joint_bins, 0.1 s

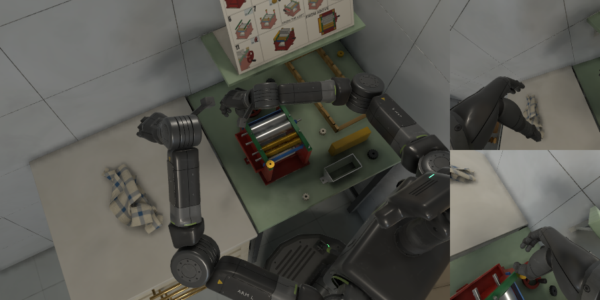R joints 72 29 -69 85 47 -73 46, 599 -113 149, 0 0 -100, 99 13 0, 34, tips 21 22 125, 24 71 126, 6 71 125, -10 40 66, -22 39 59. L joints 89 22 -47 76 49 -102 36, 596 155 387, 0 0 -100, -100 0 0, 96, tips 15 12 123, 21 -106 124, 4 -106 125, -13 -107 122, -28 -104 102. Torso joints 380. Base. Camera 148 379 1329, 30 -29 -91, -75 -67 -3

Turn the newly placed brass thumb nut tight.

128 129 129 128 129 129 127 66 127 128 128 128 128 128 128 128 128 128 128 128 128 128 128 128 128 128 128 128 128 128 255 128 128 128 128 128 128 128 128 128 128 128 128 128 128 128 128 128 128 128
